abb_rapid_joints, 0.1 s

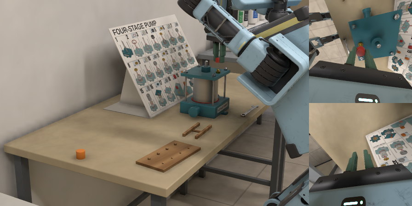R joints 142 55 -100 68 -81 105 25, 559 -468 260, -1 0 -100, 20 98 0, 20. L joints 154 -1 -101 96 -55 77 154, 372 -83 231, 0 0 -100, 91 -42 0, 25. Torso joints 391. Base. Camera -347 1681 638, 48 -82 -30, -86 -50 0
T_ROB_R: MoveAbsJ [142.1,54.9,-99.5,68.0,-80.7,105.0,24.8], vmax, fine, tool0;
T_ROB_R: g_MoveTo 20.0;
T_ROB_L: MoveAbsJ [153.5,-0.5,-101.3,95.9,-54.9,77.1,154.0], vmax, fine, tool0;
T_ROB_L: g_MoveTo 24.7;
Set_torso [391.3];
Set_base [0.0,0.0,0.0];

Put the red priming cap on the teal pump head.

T_ROB_L: MoveAbsJ [152.1,-0.9,-102.9,97.4,-56.6,74.8,155.0], vmax, fine, tool0;
T_ROB_L: g_MoveTo 0.0;
